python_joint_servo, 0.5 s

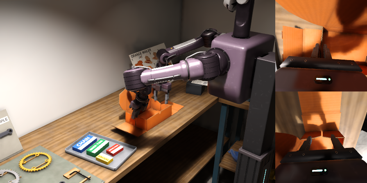R joints 87 11 -110 69 -69 5 53, 534 -46 930, 1 1 -100, -99 -12 -1, 67. L joints 74 46 -98 99 -60 -30 142, 519 195 916, 34 3 -94, 9 -100 0, 16. Torso joints 833. Base. Camera -602 1311 1770, 64 -65 -41, -71 -70 1
right.servo_j([1.520, 0.186, -1.926, 1.203, -1.202, 0.079, 0.922])
right.gripper.move(0.067)
left.servo_j([1.295, 0.801, -1.704, 1.732, -1.052, -0.529, 2.486])
left.gripper.move(0.016)
torso.move(0.833)
base.move(0.000, 0.000, 0.000)

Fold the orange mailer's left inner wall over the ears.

right.servo_j([1.496, 0.172, -1.943, 1.176, -1.187, 0.077, 0.912])
right.gripper.move(0.065)
left.servo_j([1.338, 1.051, -1.659, 1.830, -1.068, -0.442, 2.353])
torso.move(0.832)
